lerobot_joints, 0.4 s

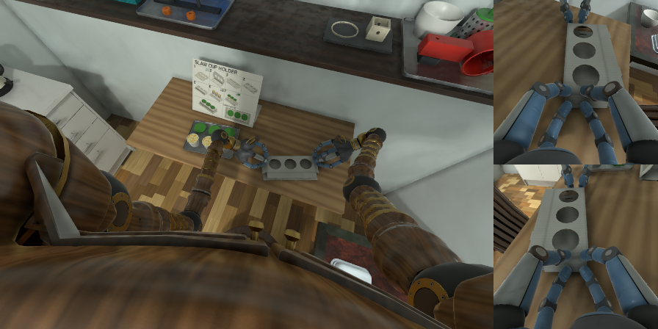R joints 9 35 21 42 24 -110 12, 647 -245 899, -27 72 -64, 73 -28 -62, 31, tips 0 -26 179, 25 0 179, 0 25 179, -27 0 179. L joints 16 0 -14 89 50 -84 57, 572 42 899, 11 -76 -64, -50 -60 62, 30, tips 0 25 179, 25 0 179, 1 -24 178, -26 0 179. Torso joints 598. Camera 96 14 1821, 41 11 -90, 24 -97 0
{"right_j1.pos": 9.3, "right_j2.pos": 34.6, "right_j3.pos": 20.6, "right_j4.pos": 41.7, "right_j5.pos": 24.2, "right_j6.pos": -110.3, "right_j7.pos": 11.8, "right_grip.pos": 16, "right_thumb_x.pos": 0.0, "right_thumb_y.pos": -25.7, "right_thumb_z.pos": 178.6, "right_index_x.pos": 25.3, "right_index_y.pos": -0.2, "right_index_z.pos": 178.8, "right_middle_x.pos": 0.3, "right_middle_y.pos": 25.2, "right_middle_z.pos": 178.8, "right_ring_x.pos": -26.9, "right_ring_y.pos": 0.4, "right_ring_z.pos": 179.3, "left_j1.pos": 15.9, "left_j2.pos": 0.3, "left_j3.pos": -13.9, "left_j4.pos": 88.9, "left_j5.pos": 50.3, "left_j6.pos": -84.2, "left_j7.pos": 57.5, "left_grip.pos": 15, "left_thumb_x.pos": 0.0, "left_thumb_y.pos": 25.3, "left_thumb_z.pos": 178.9, "left_index_x.pos": 25.3, "left_index_y.pos": 0.1, "left_index_z.pos": 178.7, "left_middle_x.pos": 0.9, "left_middle_y.pos": -23.8, "left_middle_z.pos": 177.9, "left_ring_x.pos": -25.5, "left_ring_y.pos": 0.2, "left_ring_z.pos": 178.5, "t1.pos": 598.4}

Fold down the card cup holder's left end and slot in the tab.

{"right_j1.pos": 8.4, "right_j2.pos": 33.2, "right_j3.pos": 21.0, "right_j4.pos": 43.6, "right_j5.pos": 25.1, "right_j6.pos": -109.6, "right_j7.pos": 11.2, "right_grip.pos": 18, "right_thumb_x.pos": 0.0, "right_thumb_y.pos": -25.8, "right_thumb_z.pos": 178.6, "right_index_x.pos": 25.3, "right_index_y.pos": -0.2, "right_index_z.pos": 178.7, "right_middle_x.pos": -1.4, "right_middle_y.pos": 28.5, "right_middle_z.pos": 179.8, "right_ring_x.pos": -26.0, "right_ring_y.pos": 0.4, "right_ring_z.pos": 179.3, "left_j1.pos": 15.4, "left_j2.pos": -0.1, "left_j3.pos": -14.4, "left_j4.pos": 88.6, "left_j5.pos": 49.9, "left_j6.pos": -82.2, "left_j7.pos": 56.6, "left_grip.pos": 17, "left_thumb_x.pos": 0.0, "left_thumb_y.pos": 25.0, "left_thumb_z.pos": 178.4, "left_index_x.pos": 24.9, "left_index_y.pos": -0.2, "left_index_z.pos": 178.5, "left_middle_x.pos": -0.9, "left_middle_y.pos": -28.4, "left_middle_z.pos": 180.0, "left_ring_x.pos": -26.1, "left_ring_y.pos": -0.1, "left_ring_z.pos": 178.9, "t1.pos": 598.3}
